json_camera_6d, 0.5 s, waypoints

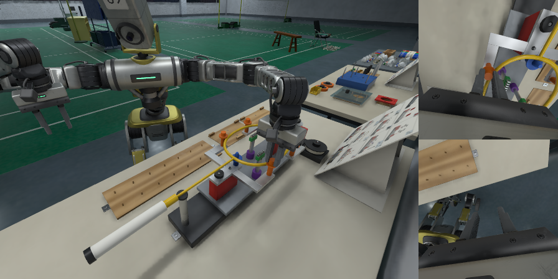R -460 -39 580, -1 81 58, -76 37 -53, 42. L 185 59 552, 0 82 58, -68 -42 60, 17. Base. Camera 559, 1 -81 -58
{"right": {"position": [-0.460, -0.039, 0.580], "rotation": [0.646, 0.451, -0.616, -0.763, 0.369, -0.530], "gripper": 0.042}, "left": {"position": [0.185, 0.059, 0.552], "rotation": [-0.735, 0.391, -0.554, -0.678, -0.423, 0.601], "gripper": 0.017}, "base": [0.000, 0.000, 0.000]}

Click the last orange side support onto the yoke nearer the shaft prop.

{"right": {"position": [-0.460, -0.039, 0.579], "rotation": [0.646, 0.451, -0.616, -0.763, 0.369, -0.530], "gripper": 0.042}, "left": {"position": [0.185, 0.067, 0.557], "rotation": [-0.735, 0.391, -0.554, -0.678, -0.425, 0.600], "gripper": 0.000}, "base": [0.000, 0.000, 0.000]}
